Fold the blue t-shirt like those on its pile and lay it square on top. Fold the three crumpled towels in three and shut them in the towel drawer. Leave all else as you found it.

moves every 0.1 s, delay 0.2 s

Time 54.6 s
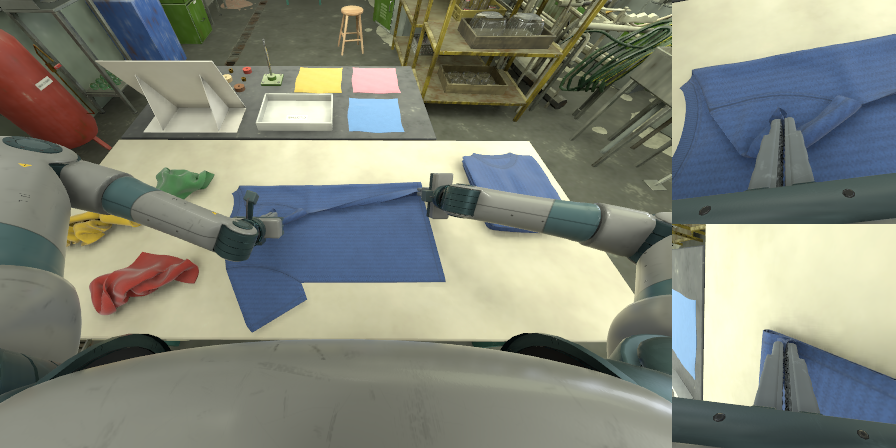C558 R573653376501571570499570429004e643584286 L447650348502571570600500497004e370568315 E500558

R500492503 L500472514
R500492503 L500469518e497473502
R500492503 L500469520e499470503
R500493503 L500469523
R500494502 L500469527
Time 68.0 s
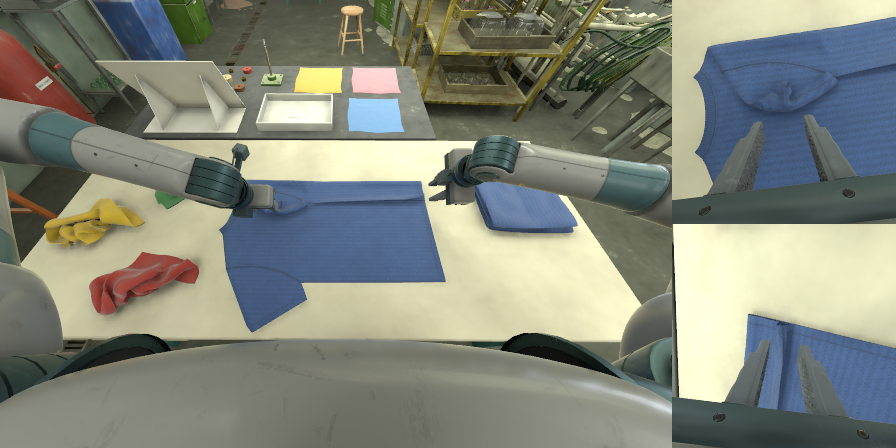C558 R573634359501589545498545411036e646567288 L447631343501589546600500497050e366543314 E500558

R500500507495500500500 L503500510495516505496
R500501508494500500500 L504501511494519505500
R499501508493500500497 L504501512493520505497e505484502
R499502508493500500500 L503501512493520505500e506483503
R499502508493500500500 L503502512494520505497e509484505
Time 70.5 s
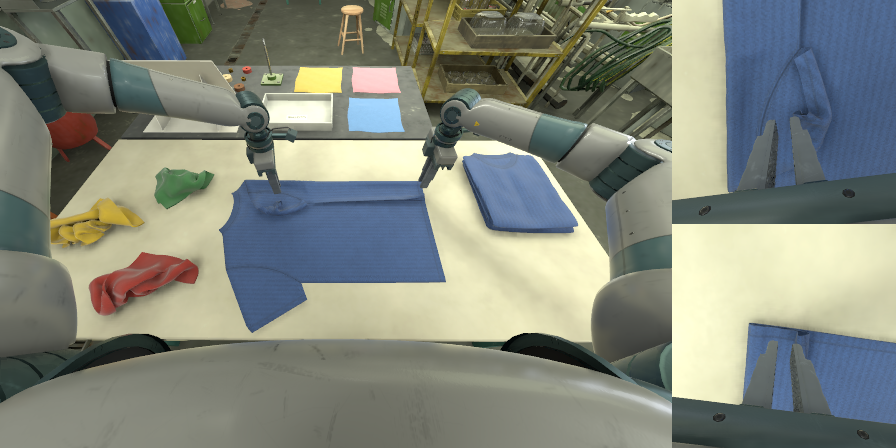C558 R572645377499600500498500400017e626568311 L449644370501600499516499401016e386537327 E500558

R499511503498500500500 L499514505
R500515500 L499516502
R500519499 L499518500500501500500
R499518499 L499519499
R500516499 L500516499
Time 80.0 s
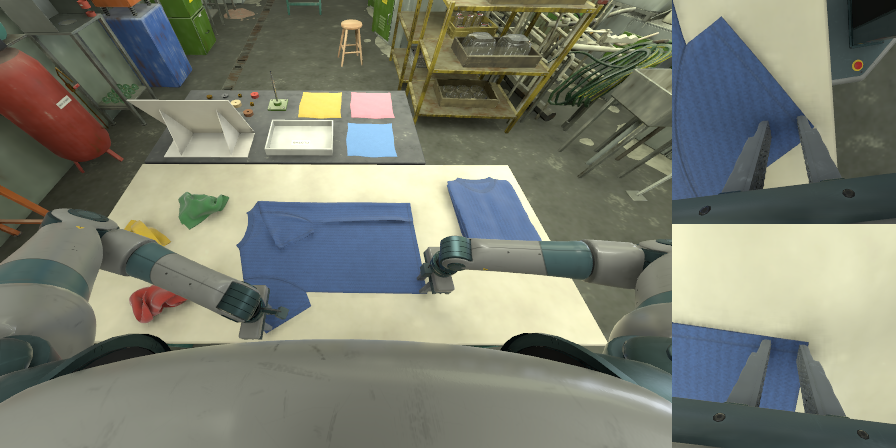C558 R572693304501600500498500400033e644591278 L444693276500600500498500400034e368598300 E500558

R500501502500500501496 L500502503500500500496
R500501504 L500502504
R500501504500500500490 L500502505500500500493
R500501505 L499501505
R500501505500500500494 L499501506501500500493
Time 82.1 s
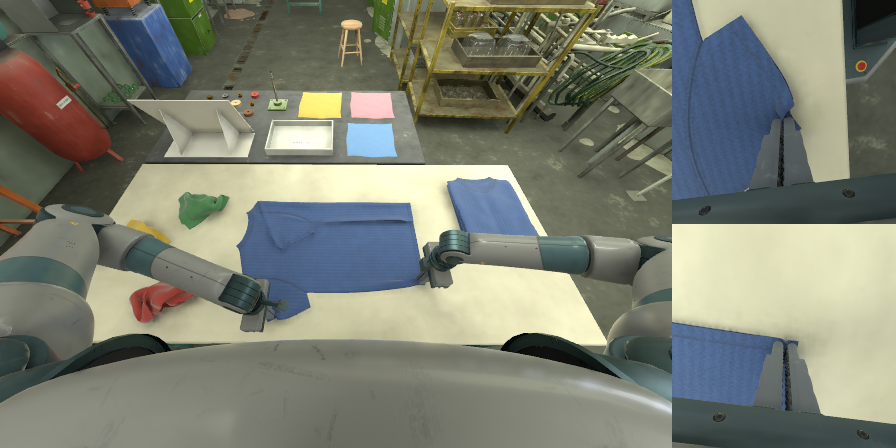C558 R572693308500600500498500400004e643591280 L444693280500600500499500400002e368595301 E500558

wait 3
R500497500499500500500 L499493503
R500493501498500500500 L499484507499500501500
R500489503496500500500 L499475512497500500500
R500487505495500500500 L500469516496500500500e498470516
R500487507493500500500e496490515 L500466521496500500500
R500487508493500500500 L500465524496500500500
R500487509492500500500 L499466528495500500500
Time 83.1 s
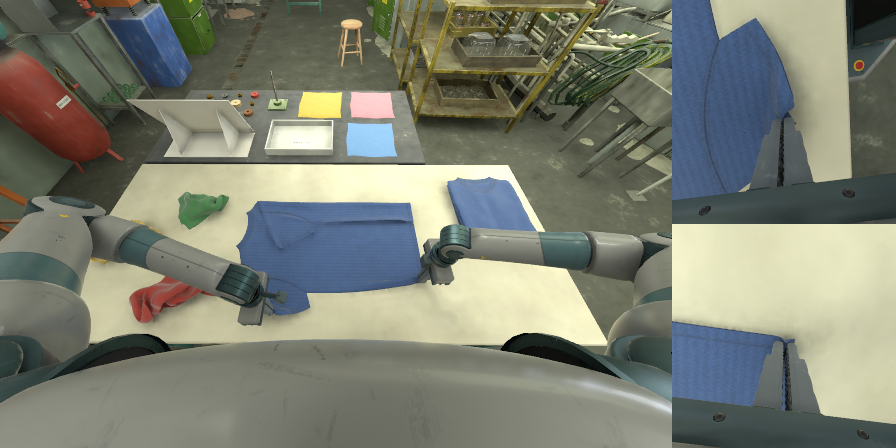C558 R572690309500600497498497400004e643589281 L444686284500600498499498400002e367590304 E500558

R500487509492500500500 L499467530495500500500
R500488510492500500500 L499469532495500500500
R500489510492500500500 L500472533495500500500
R500490511492500499500 L499476534495500500500
R499491512493500500500 L499479536495500500500
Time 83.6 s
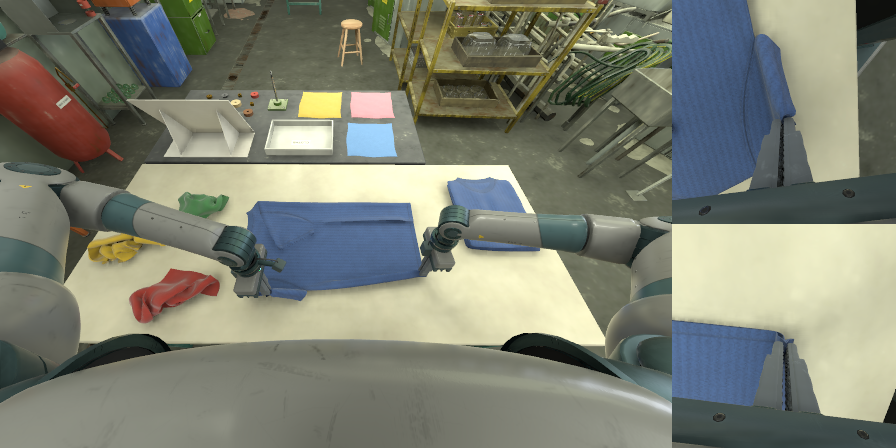C558 R572685313500599486498486401004e642586286 L444672296500600491499491400002e365574309 E500558

R499492512493500500500 L500482537495500500500
R500493512493500500500 L500484538496500500500
R500494512492500500500 L501488538496500500500e510483512
R500495512492500500500 L501491539496500500500
R500497512492500500500 L500495540495500500500
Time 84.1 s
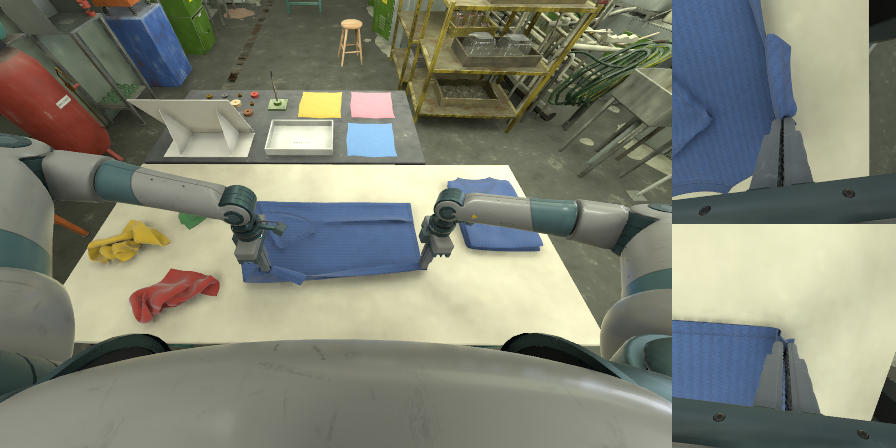C558 R572682318500597475498475403004e638585292 L444664311500599484499484401002e366564313 E500558

R500498513493500500500 L500498540495500500500
R500499513493500500500 L500501540496500500500
R500499513493500500500 L500504539496500500500
R500501513492500500500 L500507539496500500500
R500502512492500500500 L500510538496500500500
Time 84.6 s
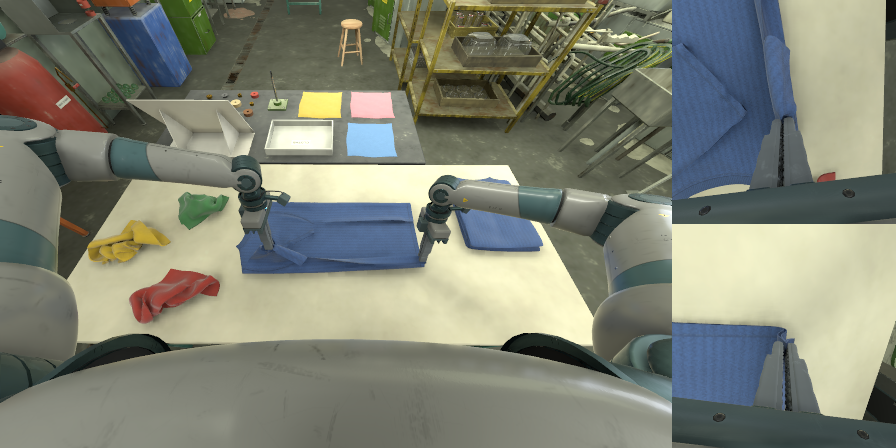C558 R572681323499593464498464407004e633585298 L444662328500597477499477403002e372560318 E500558

R500503512492500500500 L500513538496500500500e527509517
R500503512493499499500 L500515537496500500500e529511517
R500504511493499499500 L500517535496500500500
R499505510493500500500 L500519534496500500500
R500506510493500500500 L500521532496500500500
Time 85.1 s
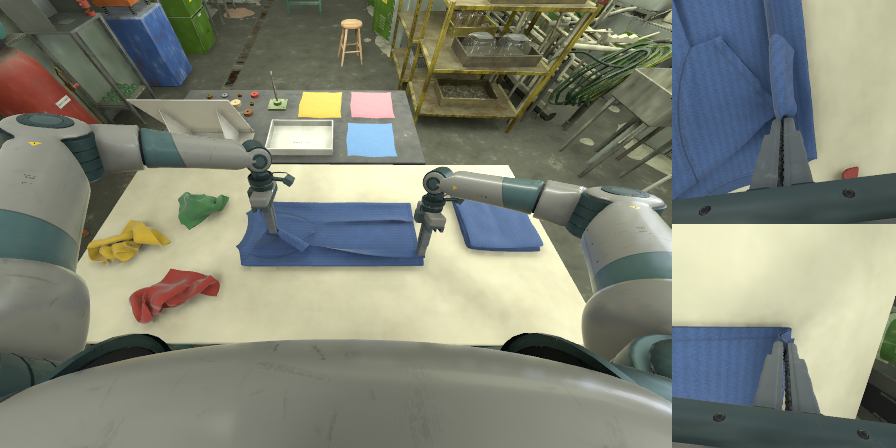C558 R572682329499588453498453412004e626587304 L444667345500595470499470405002e381563323 E500558

R500506510492500500500 L500523531496500500500
R500507509492500500500 L500524530497500501500
R500507508493500500500 L500525528497500500500
R500506507494500500500 L500524525497500501500
R499505506494500500500 L500522520497500500500
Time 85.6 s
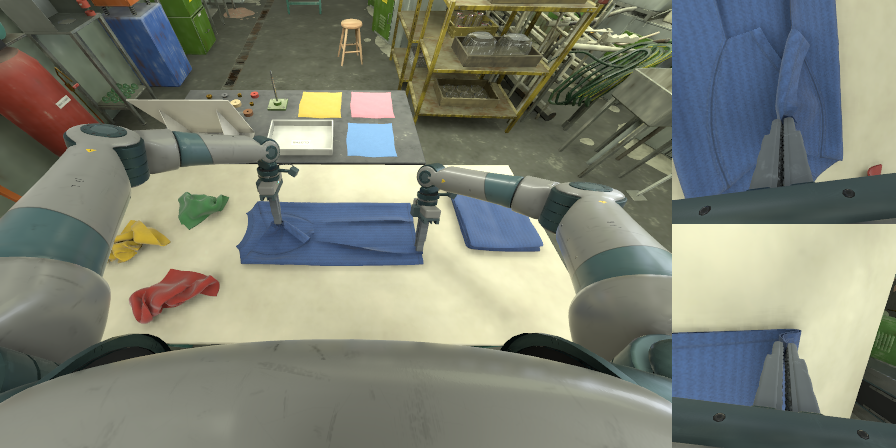C558 R572685334499582443499443418004e617591310 L445676359500593463499463407002e394572328 E500558

R499504504495500499500 L500518515
R499503503496499499500 L500514511498500500500
hold
R500500500499500500500
hold
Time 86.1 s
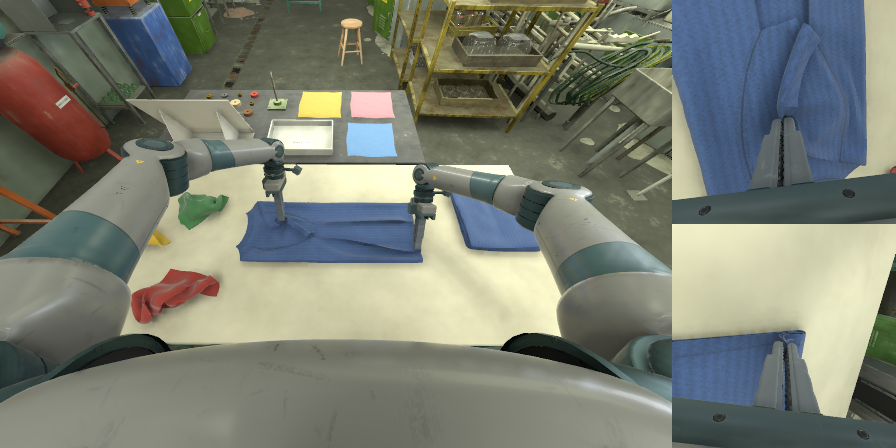C558 R572688336499577437499437423004e609594313 L445685368500591459499459409002e408582330 E500558

hold
L499499499
hold
hold
hold
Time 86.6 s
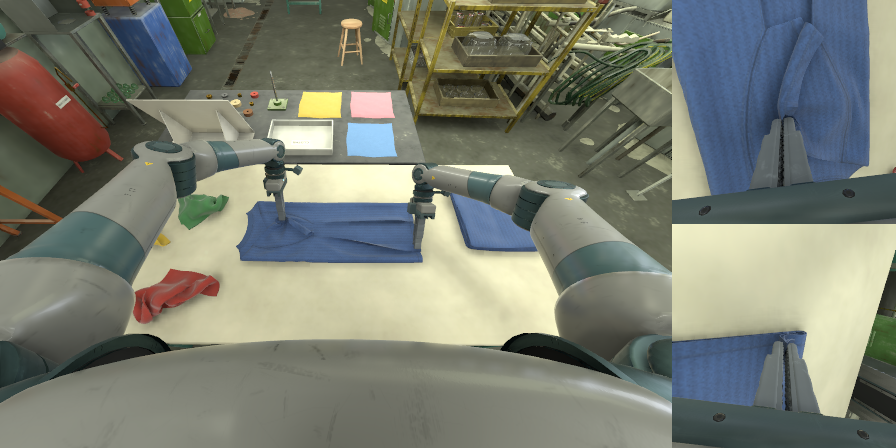C558 R572688337499577436499436423004e608594314 L445686369500591458499458409002e410583331 E500558

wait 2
R499499500 L500500500
R499500502 L500501502
R499500503 L500502503
R500500502 L499501503
R500500501 L500500502
R500499500500500500514 L500499500500500500520
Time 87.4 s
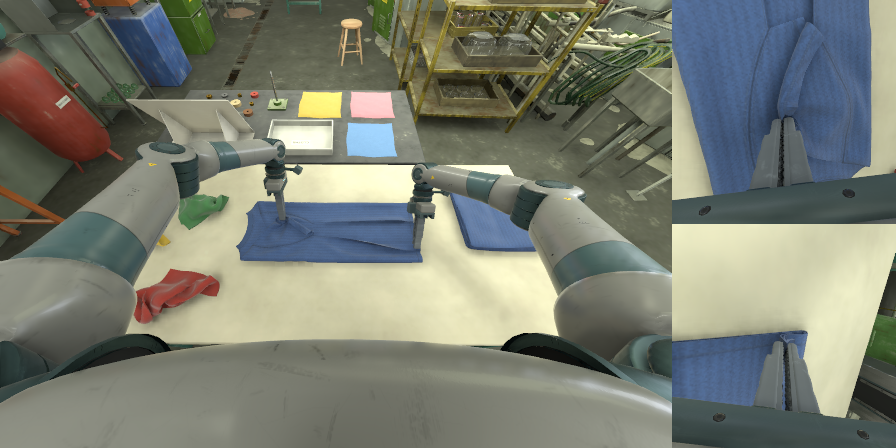C558 R572688338499577436499436423004e607595314 L445687370500591458499458409002e411584331 E500558

R499497500 L500498499
R499495501500500500507 L499497500500500500528
R499491504 L499494501
R500488507502500500500 L499490503502500500500
R500484510508500500500 L500485504507500500500e484482501
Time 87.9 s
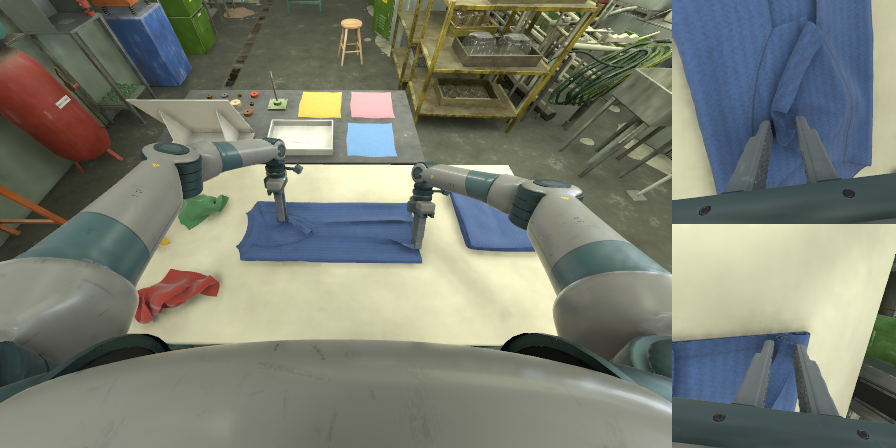C558 R572688338499577436499436423026e607594315 L445687370500591458499458409030e413584331 E500558

R501481510515500499500 L500482502514501500500
R500480507521500499500 L500480495518500500500
R499480500523500500496 L501480488520500500492
R498484493524500500500 L501483482519500500500
R498487489522500500500 L502487480518500499500
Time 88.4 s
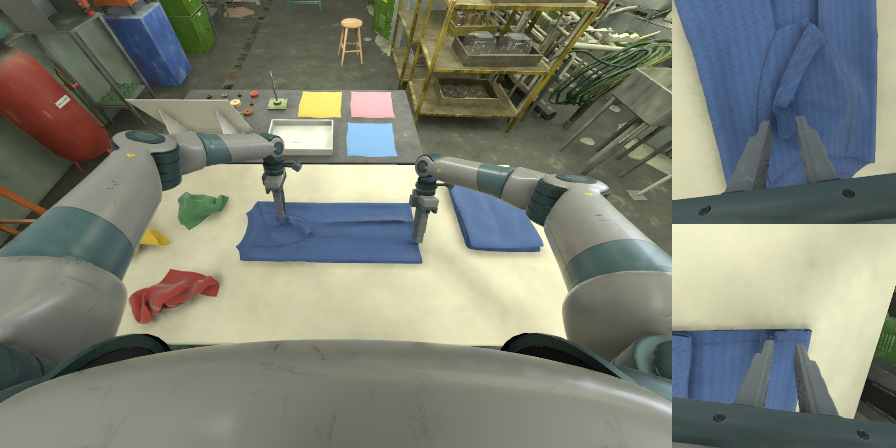C558 R572682342500585447498447415026e615588312 L445682371499595470498470405030e402575330 E500558

R498492491516500501500 L502492484512500499500
hold
R499498498 L501498496
hold
hold
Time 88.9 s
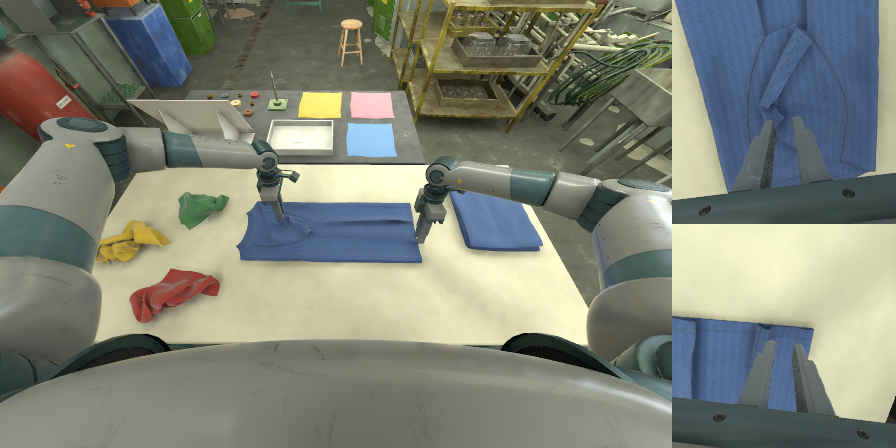C558 R572677341500596473498473404022e629583304 L446677366499600492498492400022e387567327 E500558

hold
hold
hold
hold
hold
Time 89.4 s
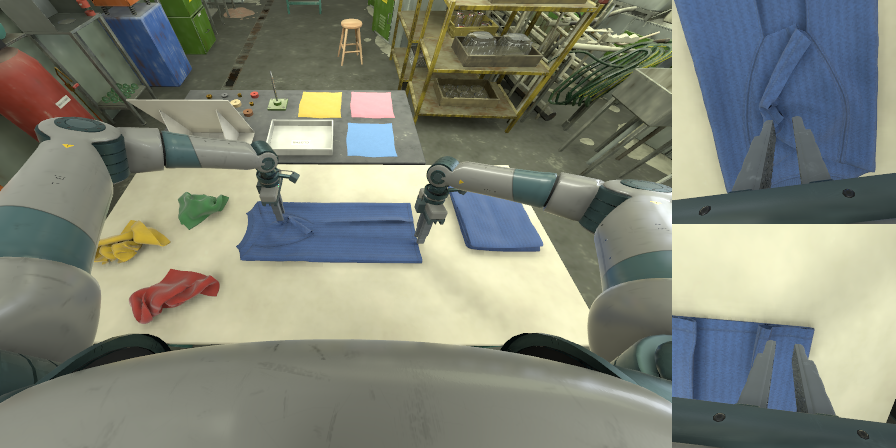C558 R572677340499596473499473404022e630582303 L446677366500600492498492400022e387567326 E500558

R500499499500497500500 L502504493503500500497
R500498497501493501503 L505508486505500500500e497501498
R501497496502488501500e500495502 L507511480507500500497e496502498
R502497496503484502500 L509511479508500499495
R502497496503482502500 L509511478508500499500
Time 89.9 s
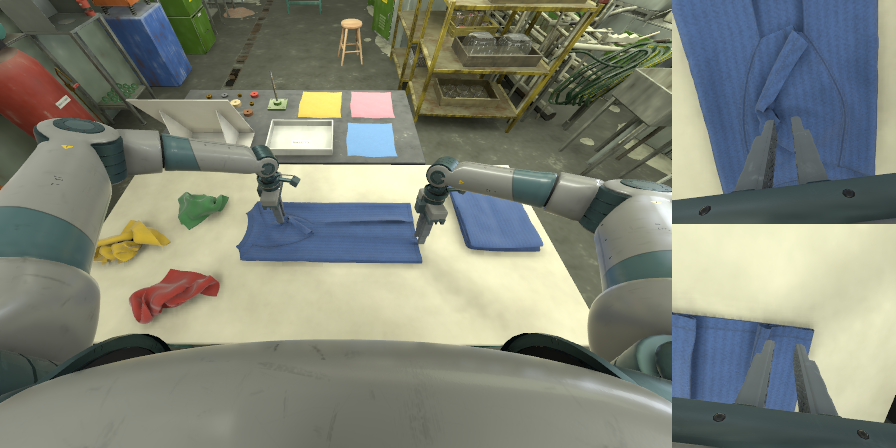C558 R572677340500596473503473404025e630582303 L447679363499600495498495400016e386567325 E500558

R502497495502481503500 L508512479508500499500
R502497496502481503500 L506517484505500500500
R503497496503481503500 L503522490
R502497496503481502500 L502522495
R502497496503482502503 L501520498
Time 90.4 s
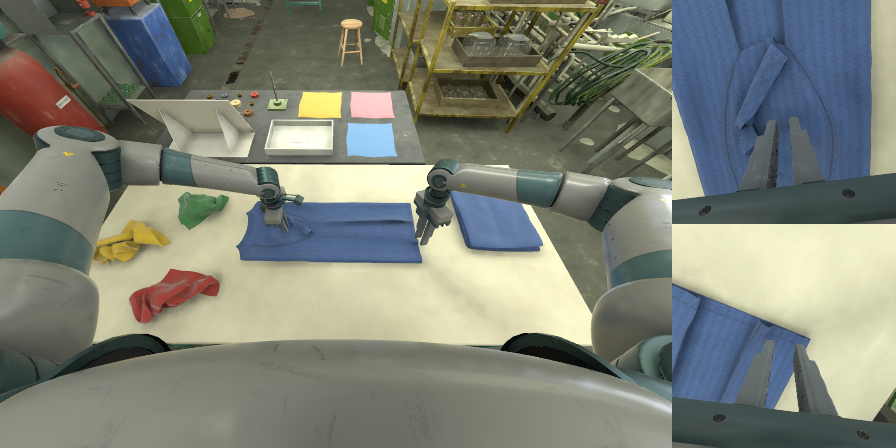C558 R573676339503597477529477407025e631580302 L450684356500600505498505400014e384570324 E500558

R501497496503482502500 L500515499
R502497496502481503500 L500511500
R502497495502481503500 L500507502
R502497495502481503500 L500503506501500500511
R502497495503481503500 L500500509
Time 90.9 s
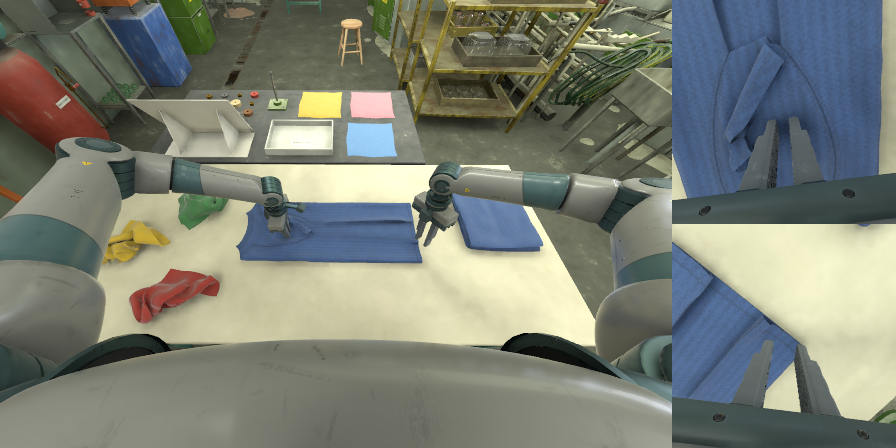C558 R574675337505598483555483418028e633579300 L450692355500600505498505400014e386575324 E500558

R502497496503481502503 L500500511500500500519
R501497496503482502500 L499500512
R501497497503482502500 L499501511500500500515
R501497496502481503500 L499500511e507499504
R501497496502481503500 L499500511501500500516e507499504
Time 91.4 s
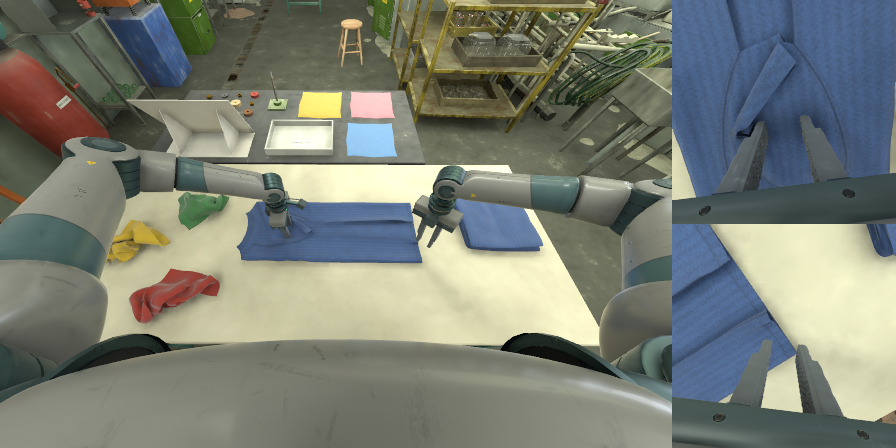C558 R575674336506599488575488435031e636577298 L450692360500600505498505400054e388576325 E500558

R501497496503481503500 L499500511
R501497496503481503503 L499501511501500500516
R501497496503481502500 L499500511
R500497496503481502500 L499500510501500500515
R500497496503482502500 L499500511
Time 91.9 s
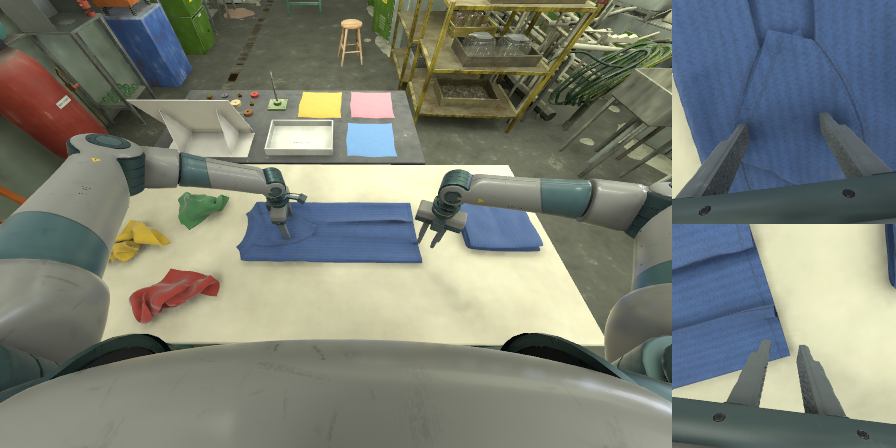C558 R575674334504600494591494459034e639576295 L450692364500600505498505400088e390575326 E500558

R501497496502482503500e505493496 L499501510501500500516
R501497495502482503500 L499500508
R501497495502482503503 L499501503501500500505
R500497496502484502500
R500497497502488501500 L499500500
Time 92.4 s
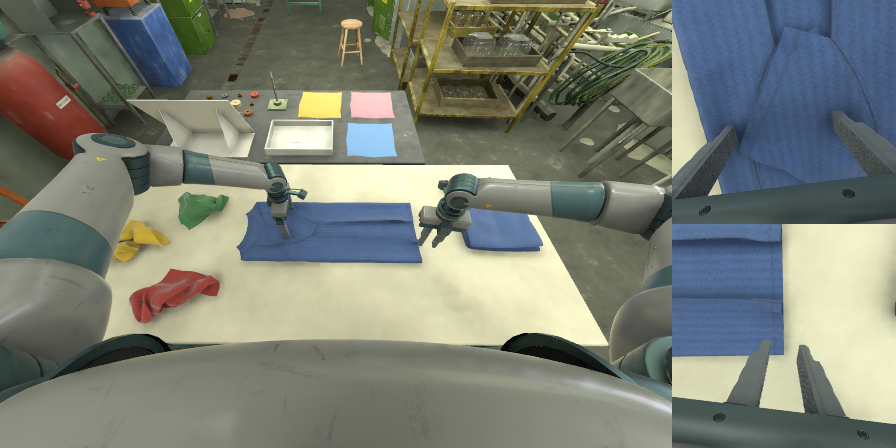C558 R576673333501600498599499485034e641573293 L450692369500600505499505400124e391575327 E500558

L499495500
L499488500
R499499499500499500500 L499476500
L499465499e491478501
L500456499e491472502
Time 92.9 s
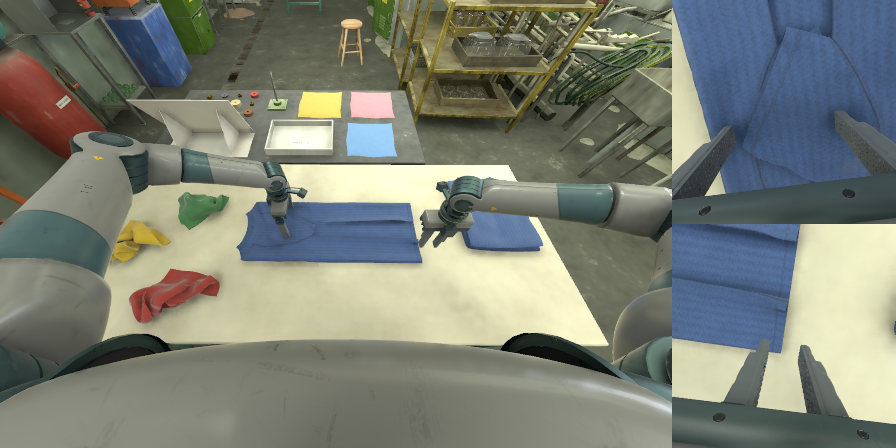C558 R576672332500600500600500498037e643572291 L450690369500600505499505400124e391575327 E500558

L500454498e492471502
L500465499
R500499499
hold
hold
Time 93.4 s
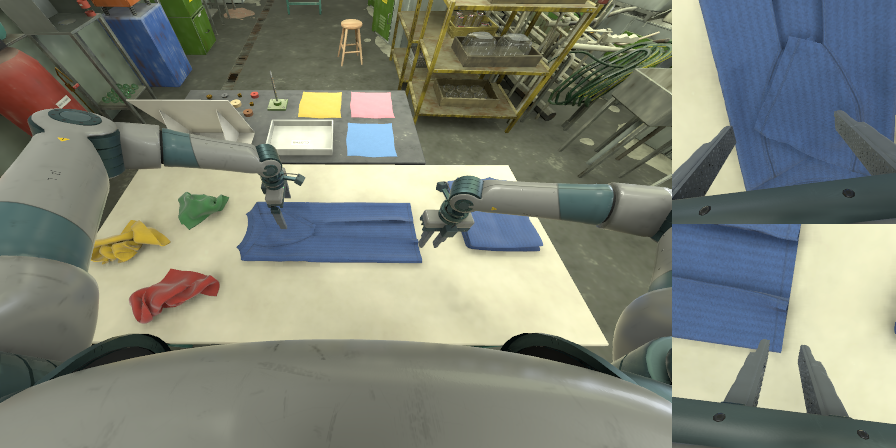C558 R576672332500600500600500498037e643572291 L450674369500600506499506400124e387564327 E500558

hold
B501496500
B505486499
B510471499
B515458499
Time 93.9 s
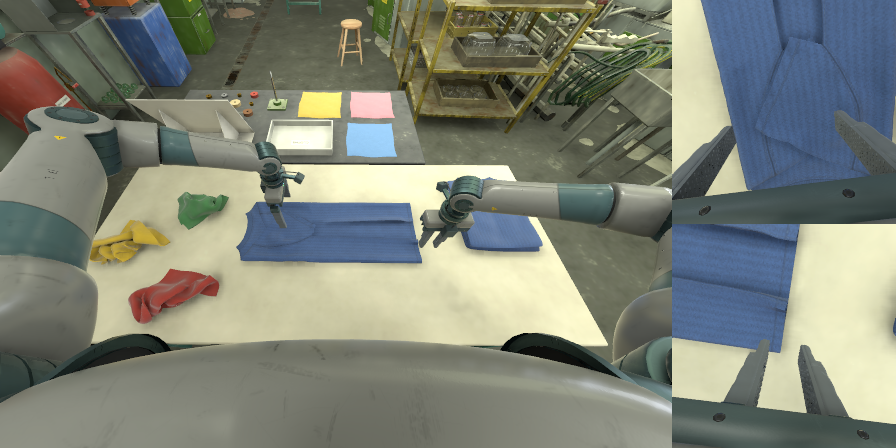C558 R577672332500600500600500498037e644572291 L451673369500600506499506400124e387563327 E500558

B518450498
B519447498
B517450498
B514459499
B510472499
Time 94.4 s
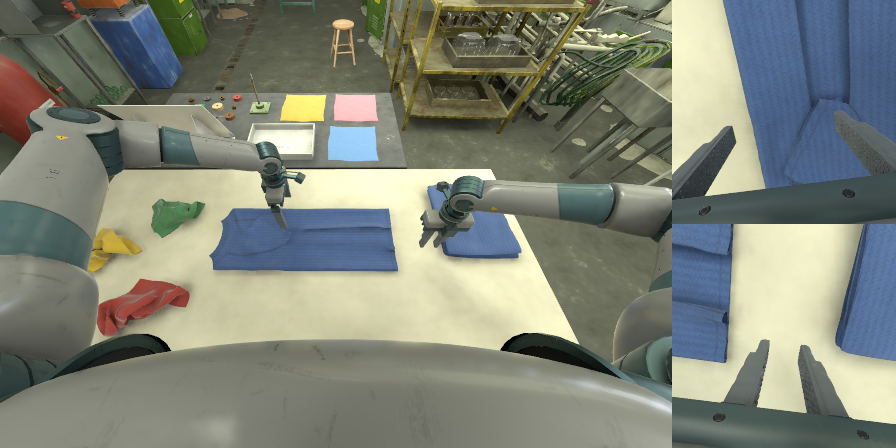C558 R576673332500600500600500498037e639572289 L450673369500600506498506400124e383563326 E500558

L494499497 B505487499
hold
hold
hold
hold
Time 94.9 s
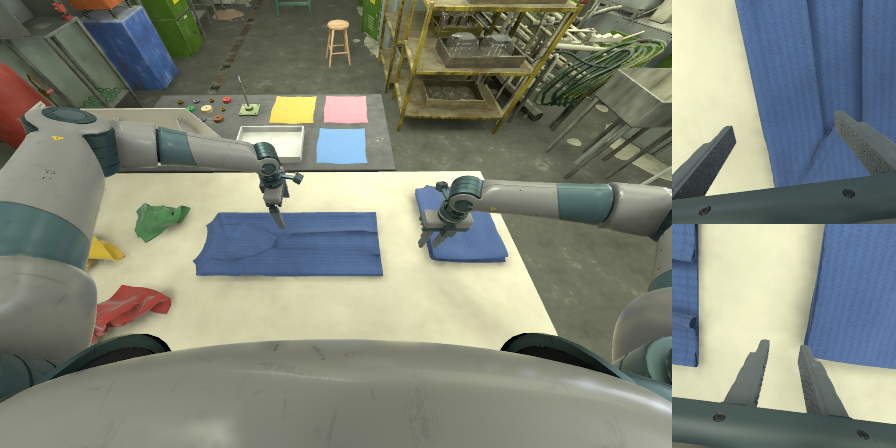C558 R575672332500600500600500498037e643572291 L449673368500600506499506400124e385563326 E500558

hold
hold
hold
hold
R494498497 L502499499500496500496
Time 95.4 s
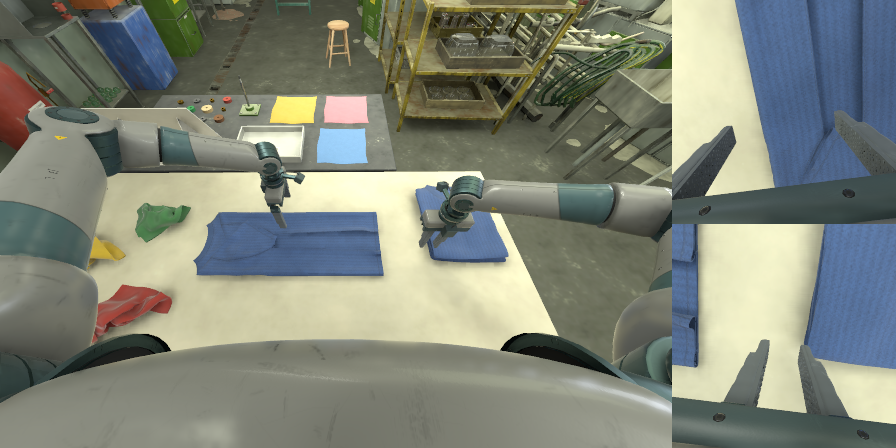C558 R576672332500600500600500498037e643572291 L450673369500600506499506400124e386563327 E500558

R490499496 L508499500500492500491
R484500494 L516499501500487499500
R480500493 L520500502499483499494
R477500492 L523500502499481499500
R477500491 L525500502499480499494
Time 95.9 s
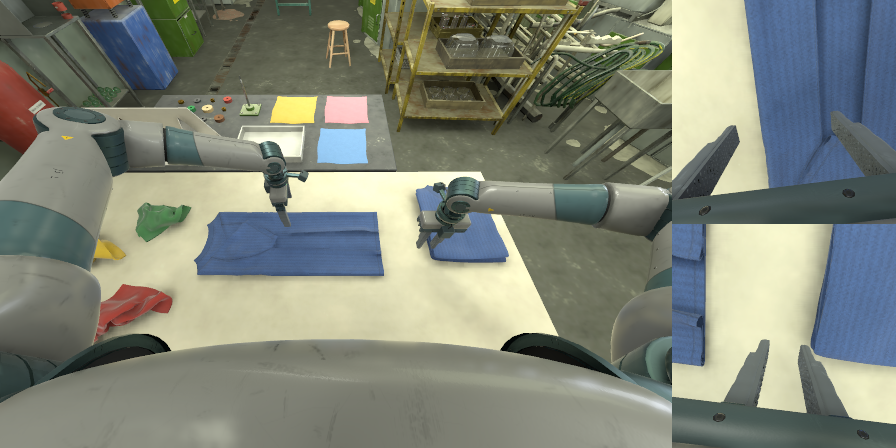C558 R573672331500600500600500498037e642573292 L454673369500600506509506401109e388564328 E500558

R476501491 L527499501499480500500
R477501491 L528500501499479500495
R477501492 L530500501500479499500e528506510
R478501492500500500503 L531500501500479499494
R478502492 L532500502500480499500
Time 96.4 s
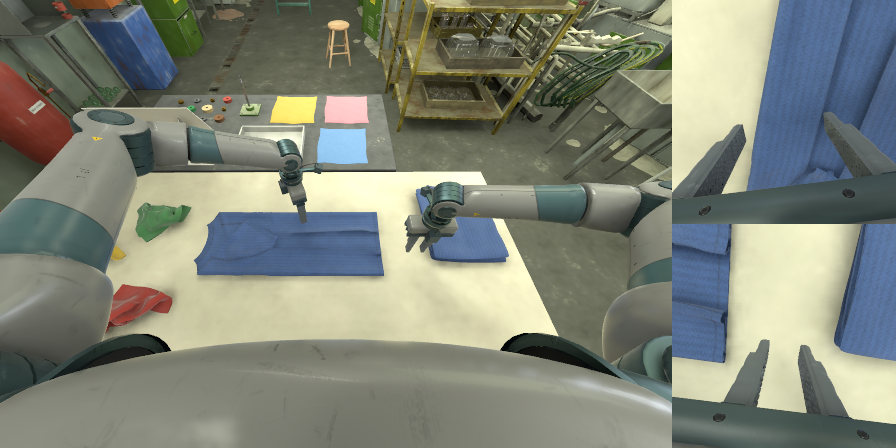C558 R563673328500600500600500498037e638576297 L465673370499600503538504407098e397567331 E500558

R478502492500499500500 L533500501499480499494
R478503492 L533500501499480499500
R478503492 L535500501499480499494
R479503493 L536501501499480499500
R479503493 L536501501500479500495e536508506
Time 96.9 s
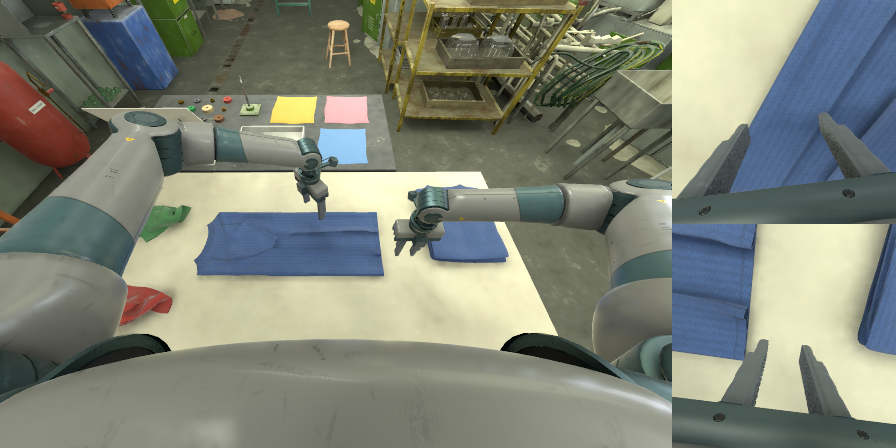C558 R554674325500600500600500499040e632580301 L479674371499600502564502423080e409570335 E500558

R479503493 L537501501500479500500e537507505
R479504493 L537501501500480499494e536507504
R480504493 L538501501500480499500
R480506493 L539502501500480499491
R480507494 L540505501500480499500
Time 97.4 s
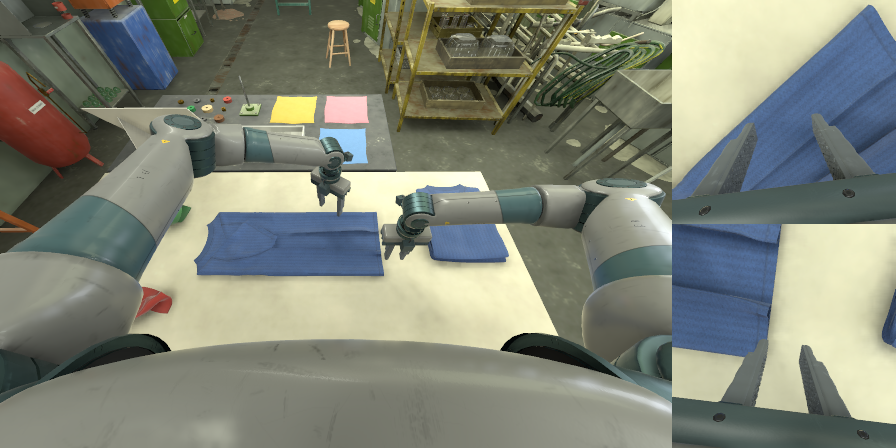C558 R545676323500600500600500499040e626584306 L495675372499600501584501445069e423573337 E500558

R480509494 L542508501500479499492
R481511494 L544512501500479500500
R481514494 L546516500500479500492e554517492
R482515494e481512508 L548519500501480500500e559518488
R482515495 L548520500501481500496e561519484
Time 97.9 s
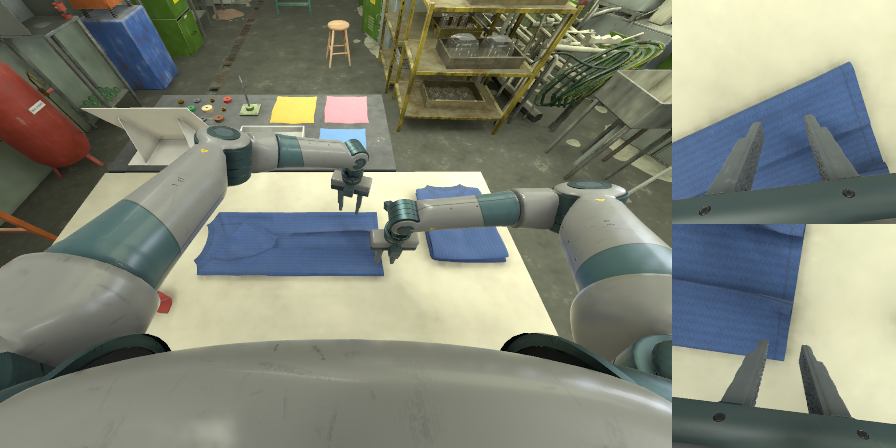C558 R538680321500600500600500499040e619589309 L513678373500600499596500473044e440578336 E500558

R485512496 L541517500501484500500e554518482
R489511496 L531514499501487500500e544516483
R493512497 L517514499e530513487
R496516498 L507517499e520513488
R498516499 L501517500501499499500e513512491
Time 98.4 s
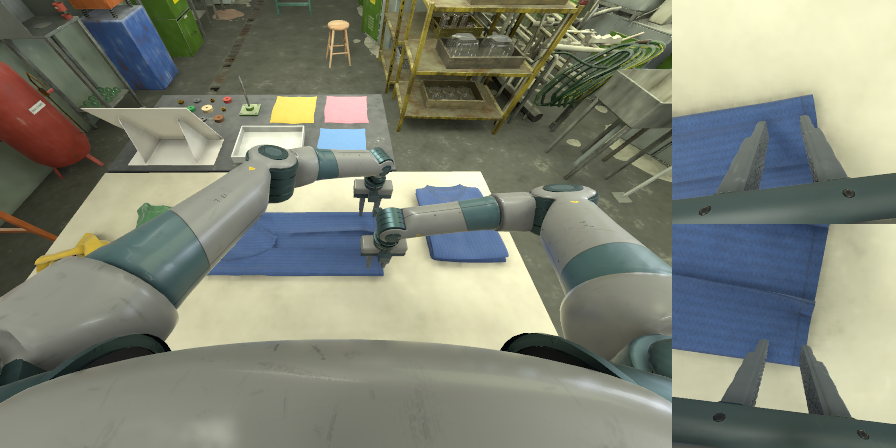C558 R531686319500600500600500499040e612594311 L530686373499600499600501498040e463585330 E500558

R499515499 L499515499
R499511499 L499511499
R499508499 L499507499
R499504499 L499504499
hold
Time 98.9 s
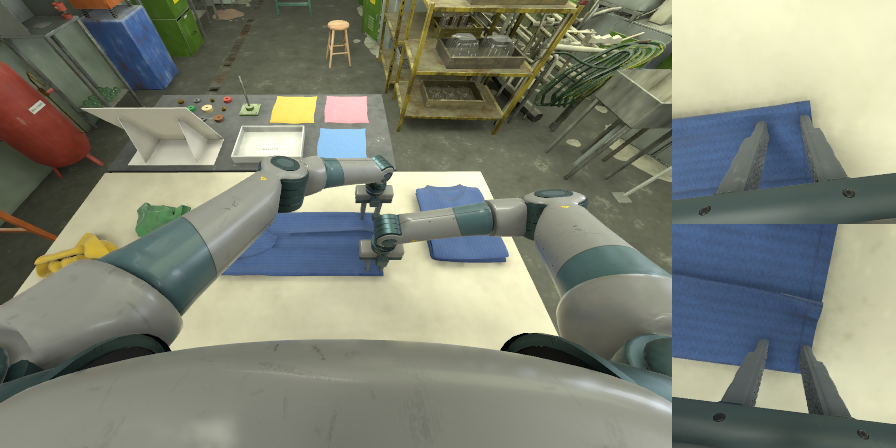C558 R531692319500600500600500499040e611597310 L531692373500600500600500499040e468589327 E500558

hold
hold
R498502499500500500500 L497502498
R496502499500500500496 L496502498500500500495
R495502499 L495502499
R494502499500500500490 L494502499500500500493
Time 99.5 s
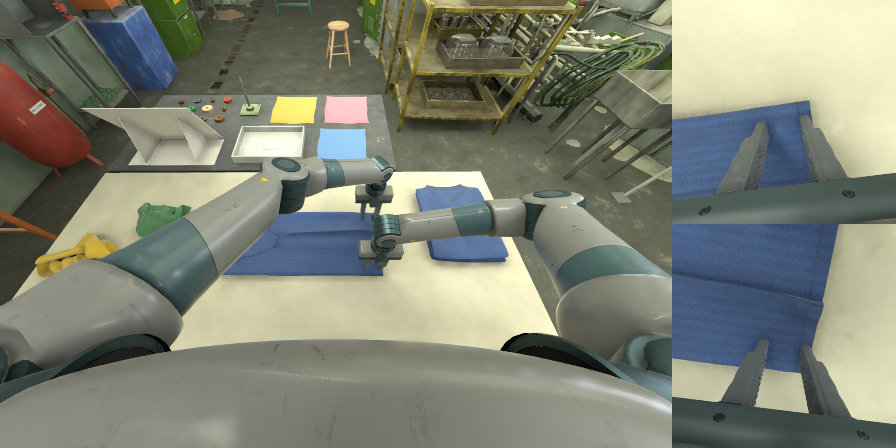C558 R531692320500600500600500499040e610598311 L531693374500600500600500499038e469590327 E500558

R494502499 L493502498
R495502499500500500494 L493502498500500501493
R495502499 L492502498
R495502499500500500493 L492502499500500501493
R494502499 L492502499
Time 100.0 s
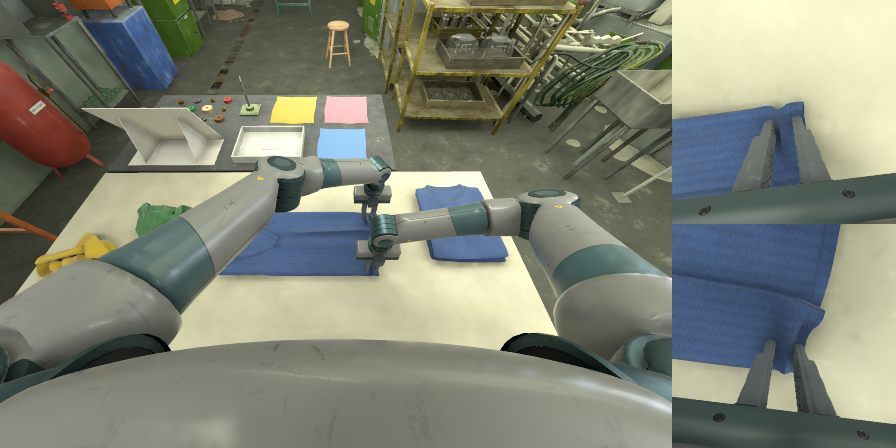C558 R529692319501600500600499499023e608598312 L530693373501600500600499499022e466590328 E500558

R494502499500500501493 L492502499500500500494
R494502499 L492502499
R495503499500500501494 L493502499500500501495
R496503499500500500494 L494502498500500501495
L496502498
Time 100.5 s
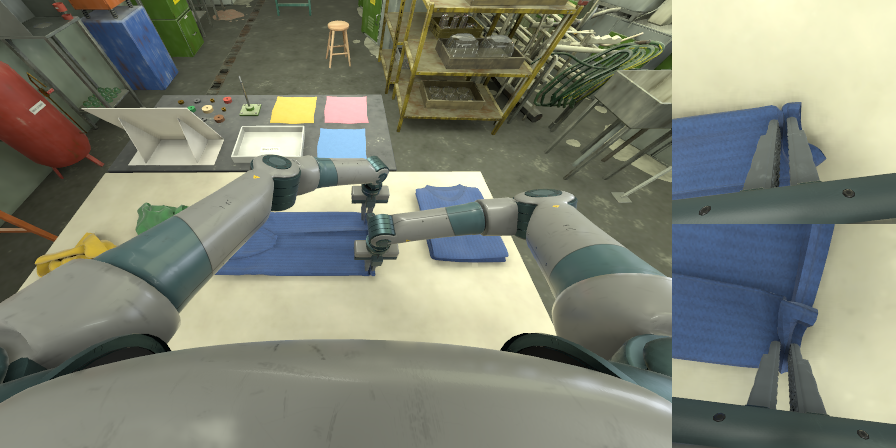C558 R527692319500600500600500499008e607599312 L528693374501600501600499499004e464590329 E500558

hold
hold
L497502499499500500490
hold
hold
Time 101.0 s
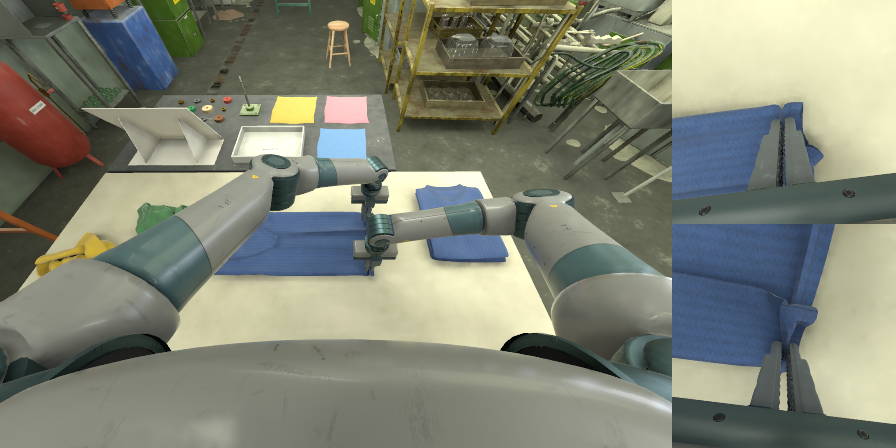C558 R527692319501600500600499499008e606599313 L528693373500600501600500499003e463590329 E500558

hold
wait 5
R497495499 L495494499
R495486499500500499500 L493485499500500500500
R491474499500500498500 L490473499500500498500
R488464499500500497500 L488463498500500497500
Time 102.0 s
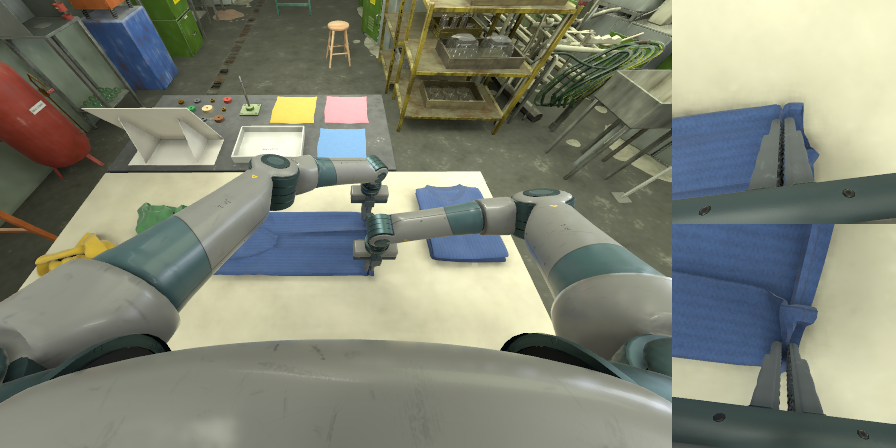C558 R526692319501600500600499499008e606599313 L527692373500600500600500499003e463589329 E500558

R485459498500500497500 L485459498500500497500e465474514
R483458498500500497500 L483458498500500497500e468473514
R481460499500500496500 L481459498499500497500
R479461500500500496500 L479461498499500496500
R476463499500500496500 L476462499499500496500
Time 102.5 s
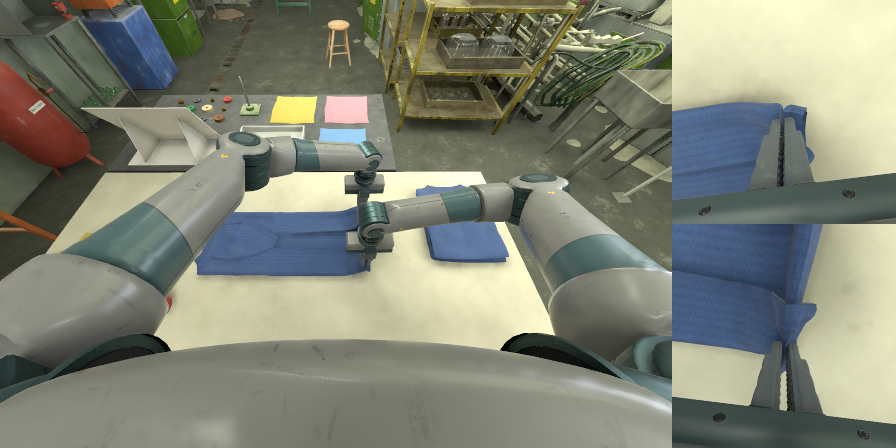C558 R522677319504600500600496499007e602594318 L522677373504600501600496499003e450580335 E500558

R473464499500500496500 L473464499500500496500
R471467498500500496500 L471466498500500496500
R469469498500500496500 L469469498e462480502
R467471499500500497500 L467471498499500497500
R466474499500500497500 L466473499499500497500
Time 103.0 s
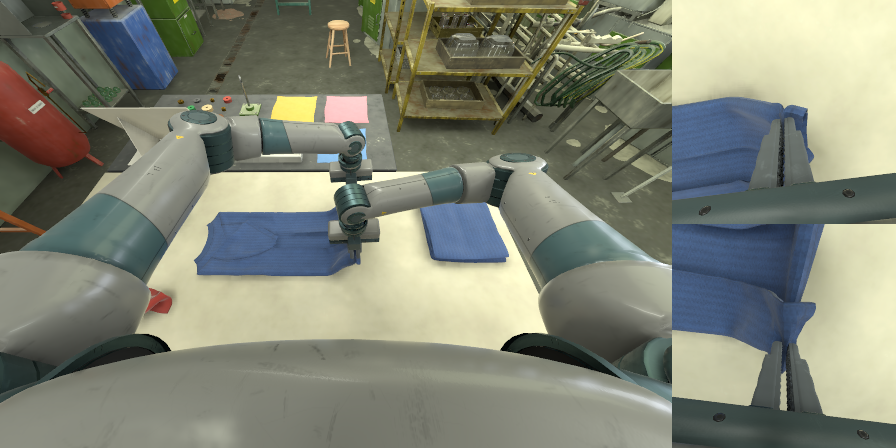C558 R511662319510600500600490499007e590587326 L512662373510600501600490499003e433571338 E500558

R470479499500500497500 L470479499499500497500
R476485499 L476485499
R486491499 L486492499500500499500
L494496499
hold
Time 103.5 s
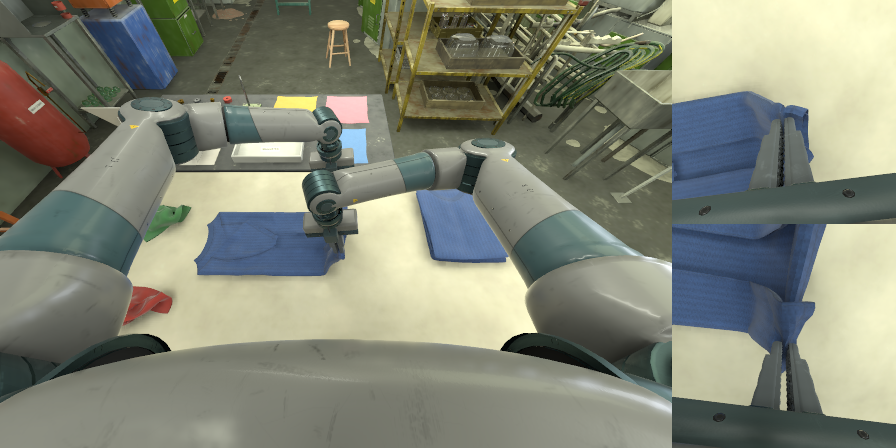C558 R499653319514599500599486500007e574583332 L500653373513599500599487499003e417565337 E500558

hold
hold
hold
hold
hold
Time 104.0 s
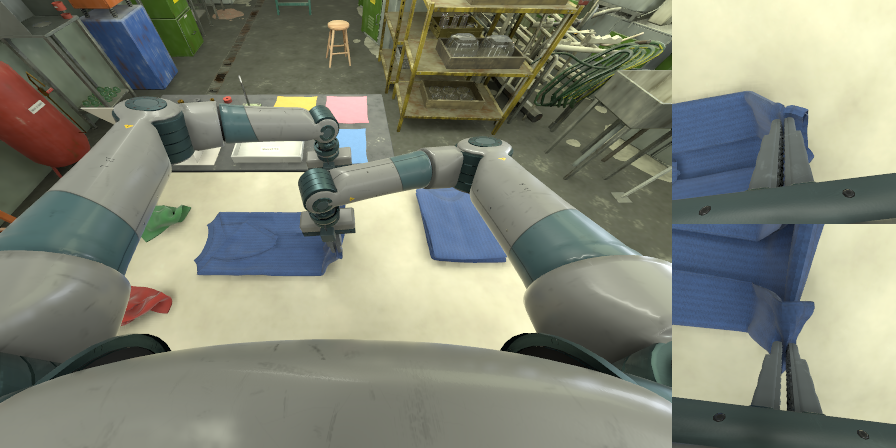C558 R498652319514599500599486499007e572582333 L499653373513599500599487499003e415564337 E500558

hold
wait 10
B500504500
B500514500
B500526500
L495499499500500499500 B500537500
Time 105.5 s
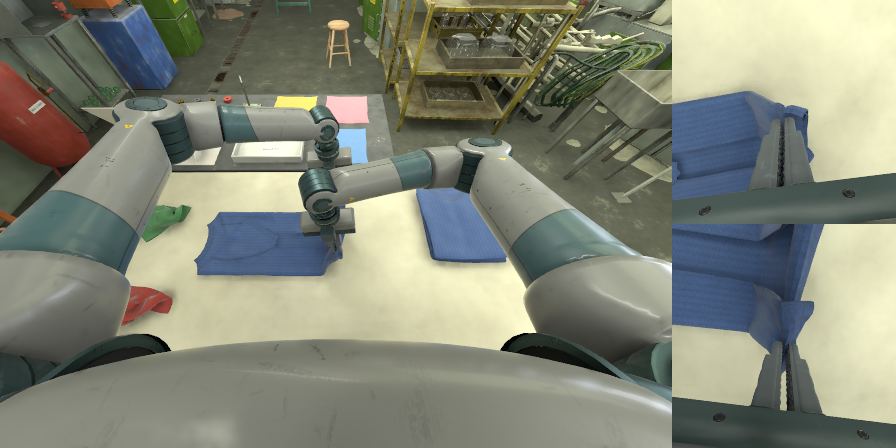C558 R498652319514599500599486499007e571582333 L498653373513599500599487499003e415564337 E500558

B501547501
B501555501
B500561501
B500564500
R501499498 L501498498 B501566500
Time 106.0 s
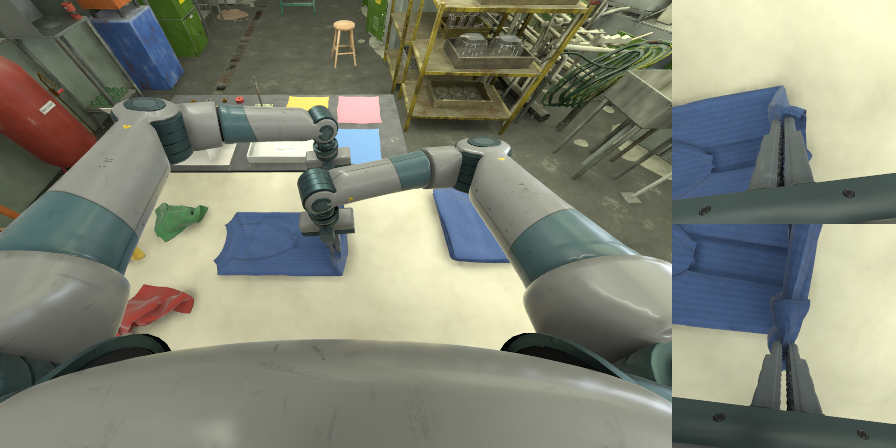C558 R497652319514599500599486500007e571582333 L498653373514599500599486499003e414565337 E500558

B501566501
B500563501
B500558501
B500552501
B501543501
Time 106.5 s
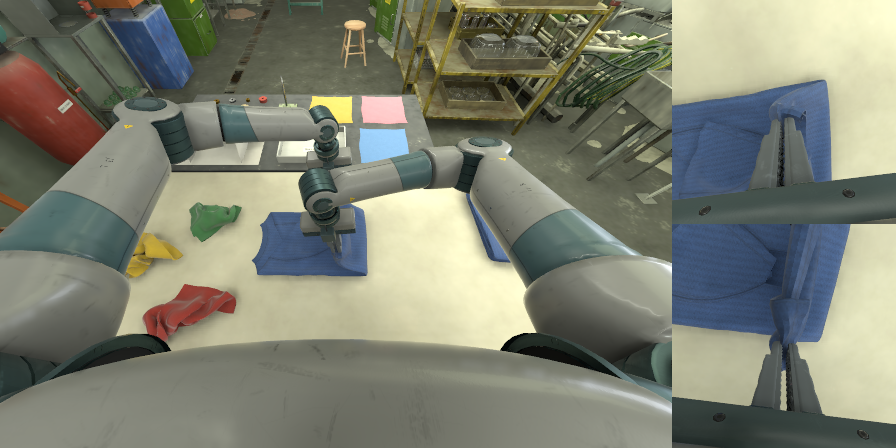C558 R498652319514599500599486499006e573582333 L499653373514599500599486499003e416564337 E500558

B501533501
B500522500
B500510500
hold
hold
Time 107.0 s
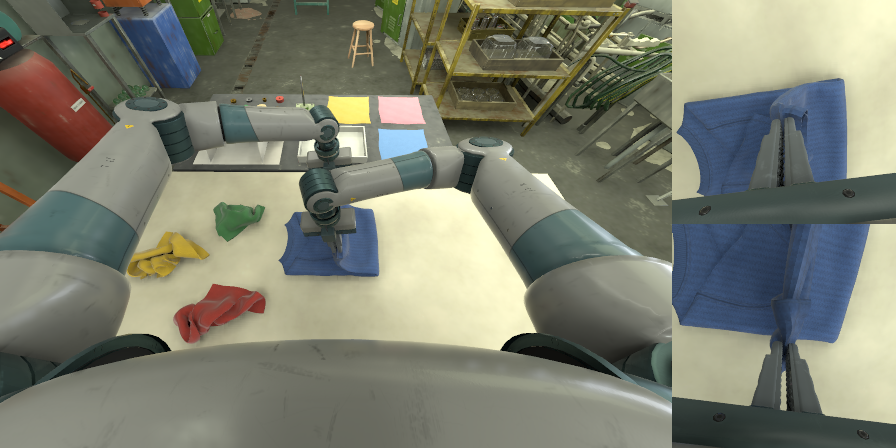C558 R499652319514599500599486499006e574582332 L500653373514599500599486499003e417565337 E500558

hold
hold
hold
hold
hold
